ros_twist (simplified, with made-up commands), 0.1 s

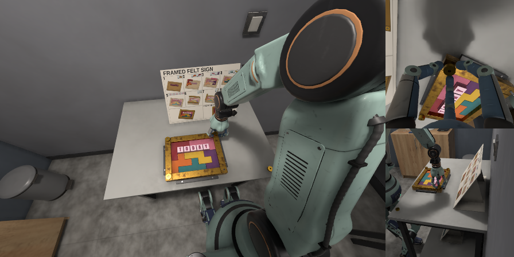R 371 28 53, 1 0 -100, -100 10 -1, 30, tips 0 -23 146, 20 11 146, -20 11 146. Base. Camera 44 200 656, 52 -7 -85, -14 -99 0

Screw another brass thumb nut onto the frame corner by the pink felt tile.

twist: {linear: {x: 0.000, y: 0.000, z: 0.000}, angular: {x: 0.00, y: 0.01, z: -0.48}}
gripper: {position: 0.024}
thumb: {thumb_x: 0.000, thumb_y: 0.043, thumb_z: 0.001}
index: {index_x: -0.031, index_y: -0.011, index_z: 0.000}
middle: {middle_x: 0.038, middle_y: -0.020, middle_z: 0.001}
cmd_vel: {linear: {x: 0.000, y: 0.000}, angular: {z: 0.00}}
